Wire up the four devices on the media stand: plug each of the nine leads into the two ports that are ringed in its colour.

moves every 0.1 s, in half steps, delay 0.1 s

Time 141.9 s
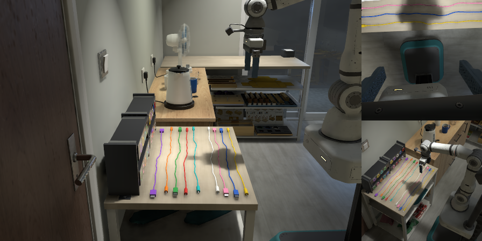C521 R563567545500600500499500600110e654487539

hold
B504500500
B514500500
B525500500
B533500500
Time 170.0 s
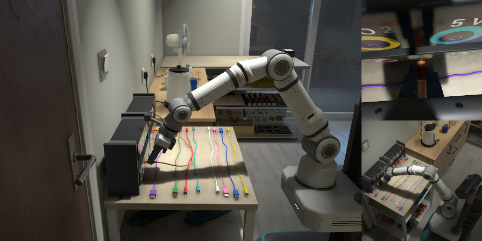C521 R467643517452587503505500600011e580556529

R477500501
hold
hold
R486500501
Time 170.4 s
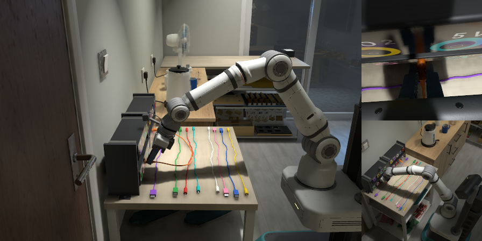C521 R466643517452588503505500600011e579557529

R492500500
R494500500
R497500500
hold
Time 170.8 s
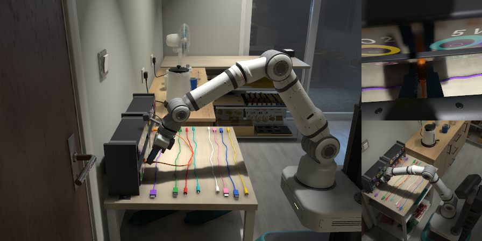C521 R466643517451587502505500600011e580557529

hold
R500500500500500500500
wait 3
R500500500500500500510
hold
hold
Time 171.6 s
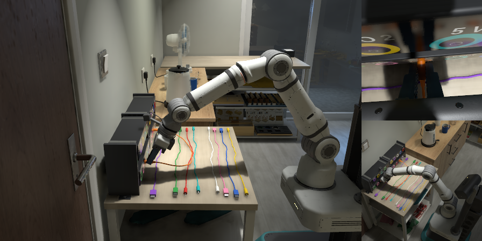C521 R466643517451587502505500600014e580556529

hold
R500496500
R506486500499504501500
R513476504500510503500
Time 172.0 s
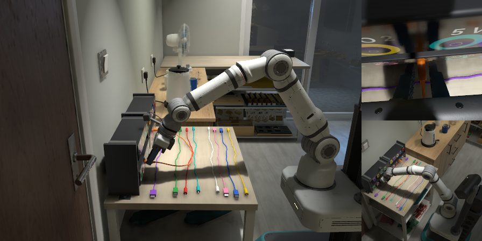C521 R466642517451587503505500600021e580556529

R522470523501518501500
R531472547500526500500
R533482571500532500500
R533496586500534500500
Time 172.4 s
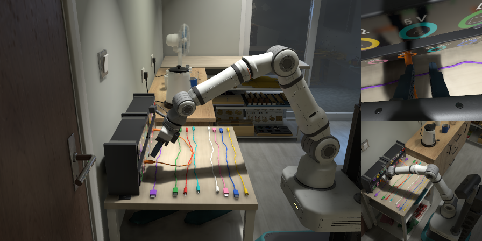C521 R471636523451586510520500598021e586553530

R532504593500536500500
R532504596500536500500
R532504593500536500500
R532504593501536499500
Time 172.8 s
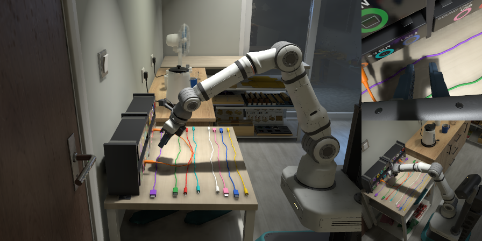C521 R479637543455586522545501589021e590550535

R532504593501536499500
R532504593500536500500
R532504593500536500500
R533504595501534499500
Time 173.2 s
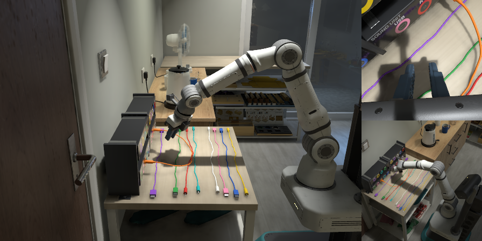C521 R486638563463587533567501574021e592549539

R533506595501534499500
R533506592500536500500
R534506590501536501500
R533508592501536501500
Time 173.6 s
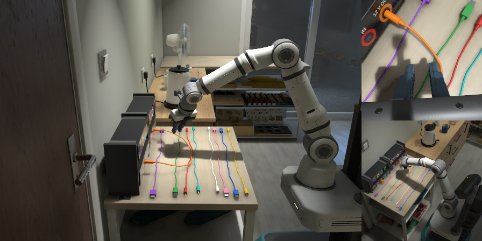C521 R493639583473587542584501554021e593549545

R534508593501536499500
R534508590501536499500
R534510587500534500500
R533514583500534500500
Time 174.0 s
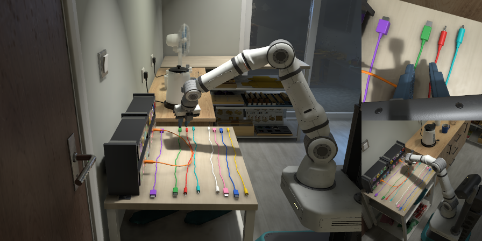C521 R501641603485587548595500530021e591550550

R525520568500534500500
R515524549503530500500
R507524531503524500500
R502520518500518500500
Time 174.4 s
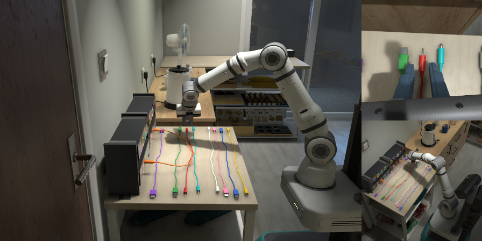C521 R506646616496586550600500507021e587554557

R500512508
hold
hold
hold
R499506501500504500500
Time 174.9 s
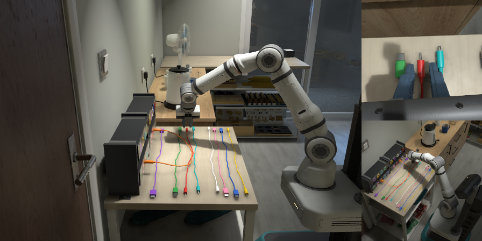C521 R506648618499587550600500501021e584556558

R497514506500508500500
R497520506501508499500
R500518503
R500514500
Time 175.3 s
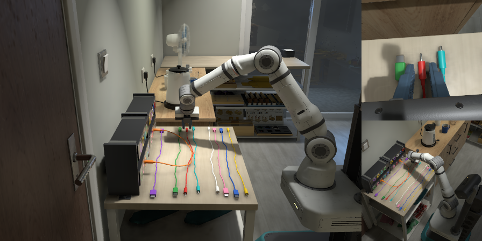C521 R506651619502587550600500497021e582557559

R500510500
R500506500
hold
R500500500499500501479
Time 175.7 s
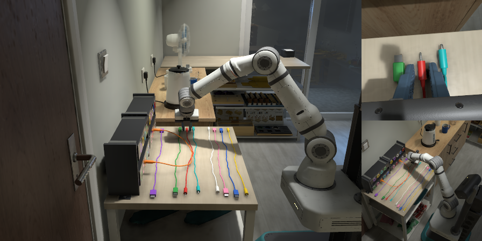C521 R505653619502586550600500497021e581558559

hold
R500500500500500500500
hold
hold
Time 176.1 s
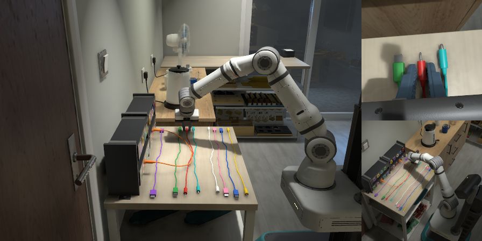C521 R505653619502587550600500497012e581558559

hold
R500496500
R500484500500494500500
R499470499500486500500
R497452494500476500500
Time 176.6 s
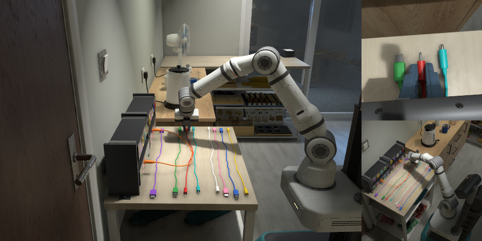C521 R505652619501586550600500498011e581558559

R494438489500468500500
R492432482500466500500
R490434478500464500500
R486440474500464500500
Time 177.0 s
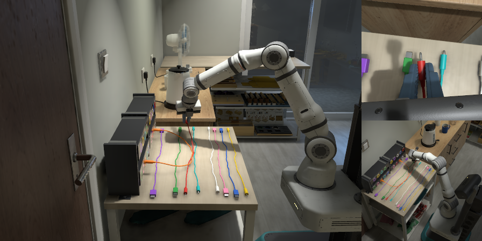C521 R504640617490586549598500520011e589552556

R487444470500464500500
R483450463500464500500
R481456456500466500500
R478466450499466499500
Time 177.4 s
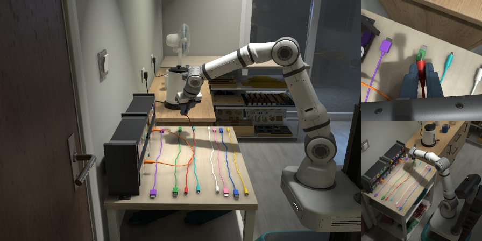C521 R501628610477586545589500545011e597548553

R475478447497464500500
R472494450499464501500
R471508452500464500500
R465520455500464500500
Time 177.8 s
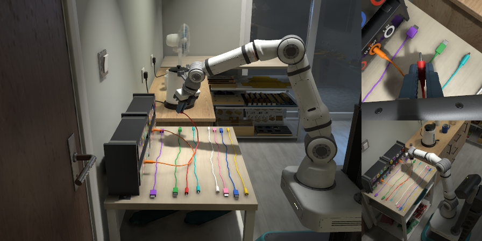C521 R495623599466587537574500567011e600546550

R462530458500464500500
R464538459500464500500
R463540461499464501500
R463540464499464501500
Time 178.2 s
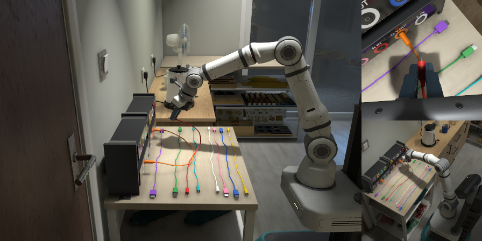C521 R488629590458587527554499584011e597547549

R464540468500466500500
R469534475500466500500
R472528483500464500500
R475522489499466501500
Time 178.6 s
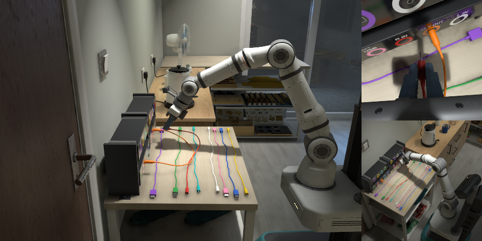C521 R480637583452587516530499595011e591550551

R478520491500470500500
R484516494500476500500
R487510496500482500500
R494504497500490500500
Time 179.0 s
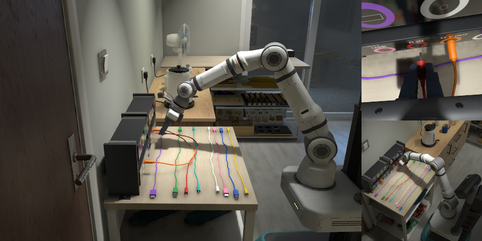C521 R475642581450586504508500600011e586553553

hold
hold
hold
hold
R496500502
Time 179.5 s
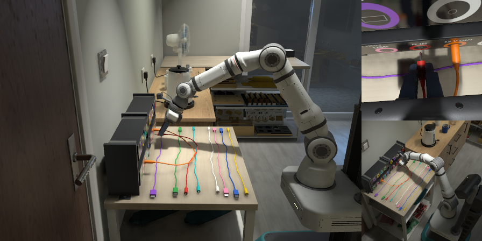C521 R474642581450586502504500600011e585554554

R493500502
R490500502
R490498499
R490500499
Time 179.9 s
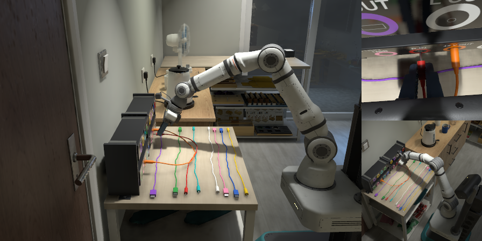C521 R472642581450586502504500600011e584555554

R489500501
R489500501
R489500501
R489500501
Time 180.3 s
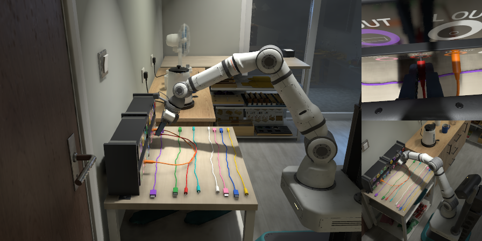C521 R471642581450587502504500600011e582556554

R486500501
R483500501
R483500501
R483500501
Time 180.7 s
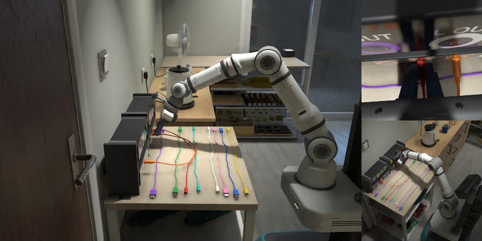C521 R469642581451587502504500600011e581557555

R483500501
hold
hold
R487500502
R493500502
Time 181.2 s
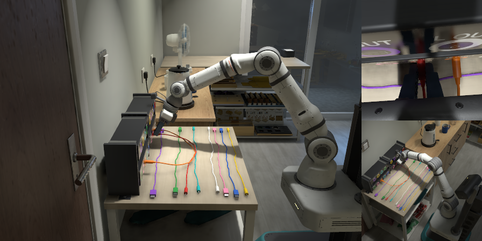C521 R469642581452588502504500600011e580558555

R496500502
R499500501
R500500500
hold
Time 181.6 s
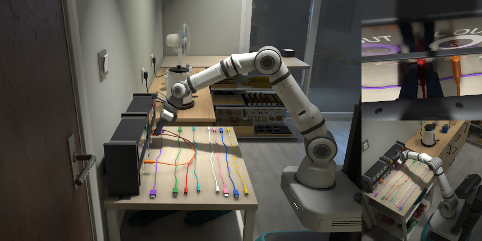C521 R469642581450587502504500600011e581557555

hold
R500500500500500500511
hold
hold
hold
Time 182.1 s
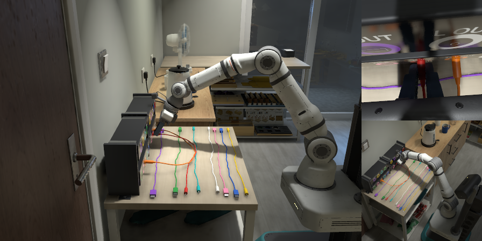C521 R469642581450587502504500600015e581557555

hold
hold
R504494501500498500500
R511480499500494500500
R521470486500486500500
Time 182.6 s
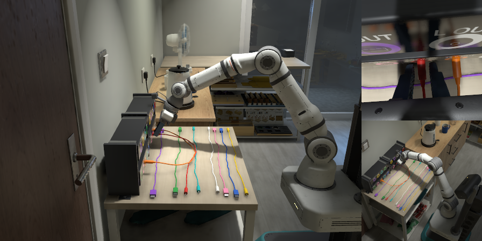C521 R469642581450587502503500600022e581557555

R531468466500474500500
R535478443499466499500
R537492426499464499500
R535502416500462500500
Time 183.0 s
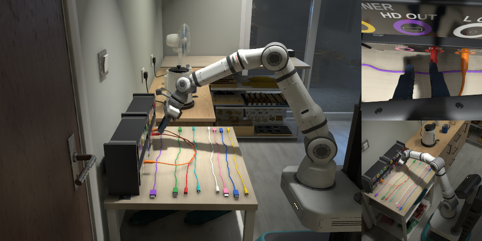C521 R475636574451587493486500599022e587553553

R535504413500462500500
R535502413500462500500
R537504412499462499500
R538504413499462499500
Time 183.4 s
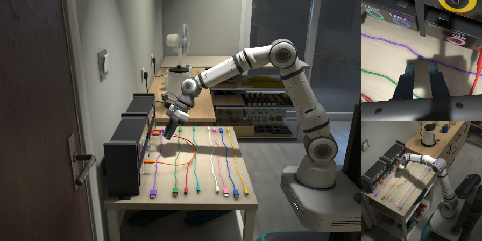C521 R482637556454587480459499591022e593549548

R537506415499462499500
R537504415500462500500
R537504415500462500500
R538504416499462499500
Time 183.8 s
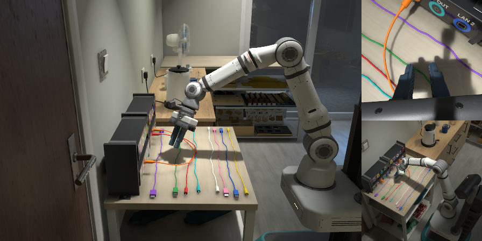C521 R490638537462587468435500576022e596547544

R538506416499462499500
R538506416497462500500
R538508416499462501500
R538508416500462500500
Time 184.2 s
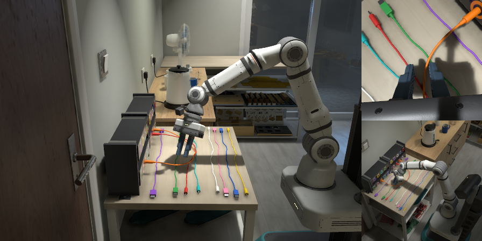C521 R498639518472587458417500555022e597547540

R538508416500462500500
R538510419499462499500
R537512423499464499500
R531516433499464499500
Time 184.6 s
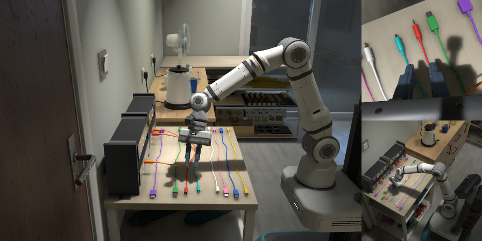C521 R506641500485587452404500529022e597547535

R521522449500466500500
R512526465500472500500
R506522478500478500500
R504516490499486499500
